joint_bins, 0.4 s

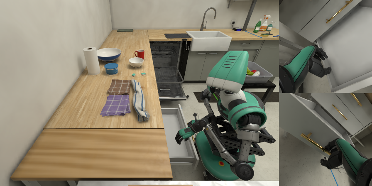R joints 27 36 -78 134 -46 -87 77, 350 -27 498, 28 0 -96, 96 3 28, 31, tips 14 26 124, 21 68 126, 5 77 125, -12 68 122, -31 71 110. L joints 39 44 -18 142 28 -98 44, 503 189 656, 0 0 -100, -100 -1 0, 36, tips 15 -21 124, 21 -72 125, 4 -72 125, -13 -73 122, -27 -75 109. Torso joints 24. Base. Camera 788 889 1557, 3 -82 -57, -100 -3 -1

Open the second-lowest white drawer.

128 128 128 128 128 128 128 88 128 128 128 128 132 128 129 121 128 129 136 129 118 144 129 128 128 128 128 128 128 128 96 128 128 128 128 128 128 128 128 128 128 128 128 128 128 128 128 128 128 128
